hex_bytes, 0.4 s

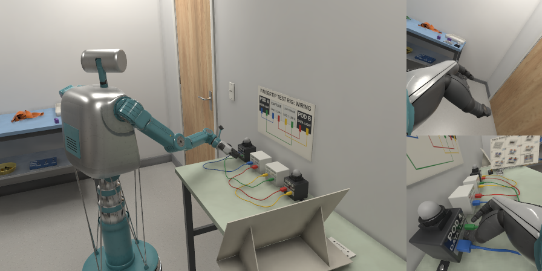R 172 804 1816, 77 59 22, 24 4 -97, 15, tips 15 25 125, 15 68 126, 7 43 72. L -631 735 2216, 67 42 61, 67 0 -74, 57, tips 15 2 124, 15 -96 125, 6 -44 74. Base. Camera 849, -2 35 94, 100 4 0

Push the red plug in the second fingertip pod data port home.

86C88B58287D835780C928017E77FF8018178007F47FD813800800800800800800694800800800800800800800800800800800800
